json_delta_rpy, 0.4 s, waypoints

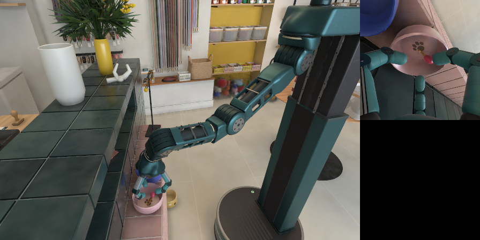R 674 144 57, 17 17 -97, -26 96 12, 46, tips 0 -32 137, 27 16 137, -27 15 137. Camera 686 635 642, -22 -83 -52, -97 26 0

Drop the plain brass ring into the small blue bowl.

{"arm": {"position": {"x": -25.3, "y": -158.5, "z": 8.9}, "rotation": {"roll": -5.3, "pitch": 5.6, "yaw": -8.7}, "thumb": {"thumb_x": 0.0, "thumb_y": 0.1, "thumb_z": 0.0}, "index": {"index_x": -0.3, "index_y": -0.1, "index_z": 0.0}, "middle": {"middle_x": 0.3, "middle_y": -0.1, "middle_z": 0.0}}}
